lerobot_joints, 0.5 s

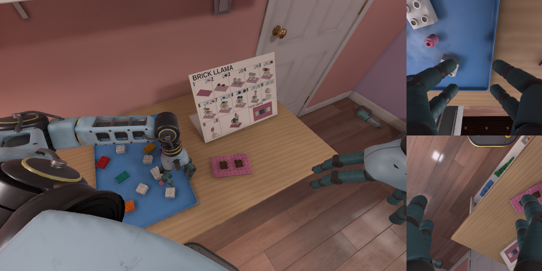R joints 101 53 -81 126 106 -100 -16, 361 -159 320, 0 0 -100, 0 100 0, 112, tips 19 -66 131, 19 66 131, -19 66 131, -19 -66 131. L joints 24 71 -50 128 -108 81 11, 309 238 73, -13 -14 -98, 78 -63 -2, 43, tips 18 30 131, 19 -30 131, -19 -29 131, -19 30 131. Torso joints 730. Base. Camera 119 37 643, 54 30 -79, 48 -88 0
{"right_j1.pos": 101.3, "right_j2.pos": 53.3, "right_j3.pos": -81.2, "right_j4.pos": 125.7, "right_j5.pos": 106.2, "right_j6.pos": -100.3, "right_j7.pos": -15.7, "right_grip.pos": 100, "right_thumb_x.pos": 18.6, "right_thumb_y.pos": -65.9, "right_thumb_z.pos": 131.1, "right_index_x.pos": 18.6, "right_index_y.pos": 65.8, "right_index_z.pos": 131.2, "right_middle_x.pos": -18.6, "right_middle_y.pos": 65.7, "right_middle_z.pos": 131.2, "right_ring_x.pos": -18.6, "right_ring_y.pos": -65.7, "right_ring_z.pos": 131.2, "left_j1.pos": 23.8, "left_j2.pos": 70.7, "left_j3.pos": -49.8, "left_j4.pos": 127.9, "left_j5.pos": -108.2, "left_j6.pos": 81.2, "left_j7.pos": 11.1, "left_grip.pos": 38, "left_thumb_x.pos": 18.3, "left_thumb_y.pos": 29.5, "left_thumb_z.pos": 131.4, "left_index_x.pos": 18.6, "left_index_y.pos": -29.6, "left_index_z.pos": 130.9, "left_middle_x.pos": -18.6, "left_middle_y.pos": -29.4, "left_middle_z.pos": 131.3, "left_ring_x.pos": -18.6, "left_ring_y.pos": 29.9, "left_ring_z.pos": 130.7, "t1.pos": 729.8, "forward.pos": 0.0, "left.pos": 0.0, "turn_left.pos": 0.0}

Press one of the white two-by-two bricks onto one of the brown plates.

{"right_j1.pos": 101.3, "right_j2.pos": 53.2, "right_j3.pos": -81.3, "right_j4.pos": 125.5, "right_j5.pos": 106.1, "right_j6.pos": -100.3, "right_j7.pos": -15.8, "right_grip.pos": 100, "right_thumb_x.pos": 18.6, "right_thumb_y.pos": -65.8, "right_thumb_z.pos": 131.2, "right_index_x.pos": 18.6, "right_index_y.pos": 65.7, "right_index_z.pos": 131.2, "right_middle_x.pos": -18.6, "right_middle_y.pos": 65.7, "right_middle_z.pos": 131.2, "right_ring_x.pos": -18.6, "right_ring_y.pos": -65.7, "right_ring_z.pos": 131.2, "left_j1.pos": 15.1, "left_j2.pos": 98.1, "left_j3.pos": -54.0, "left_j4.pos": 132.5, "left_j5.pos": -95.9, "left_j6.pos": 69.4, "left_j7.pos": -43.5, "left_grip.pos": 38, "left_thumb_x.pos": 18.3, "left_thumb_y.pos": 30.1, "left_thumb_z.pos": 131.1, "left_index_x.pos": 18.6, "left_index_y.pos": -29.8, "left_index_z.pos": 130.9, "left_middle_x.pos": -18.6, "left_middle_y.pos": -29.8, "left_middle_z.pos": 131.0, "left_ring_x.pos": -18.6, "left_ring_y.pos": 29.9, "left_ring_z.pos": 130.7, "t1.pos": 729.7, "forward.pos": 0.0, "left.pos": 0.2, "turn_left.pos": 0.0}
